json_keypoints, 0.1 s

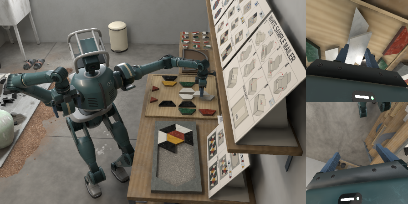R 320 -266 1161, 0 0 -100, 0 100 0, 110. L 357 602 913, 0 1 -100, 80 -60 -1, 48. Base. Camera 1554 -581 2130, -66 44 -61, 57 82 -3
{"right": {"points": [320.0, -265.8, 1280.9, 320.1, -330.8, 1160.9, 320.0, -200.8, 1160.9]}, "left": {"points": [357.2, 601.5, 1032.7, 384.3, 581.9, 912.5, 329.4, 622.7, 912.9]}, "base": [0.0, 0.0, 0.000]}

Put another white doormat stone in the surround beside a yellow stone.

{"right": {"points": [320.2, -266.1, 1280.7, 320.2, -331.0, 1160.7, 320.1, -201.0, 1160.8]}, "left": {"points": [387.7, 541.8, 1033.7, 412.0, 526.7, 913.5, 362.5, 558.4, 913.9]}}
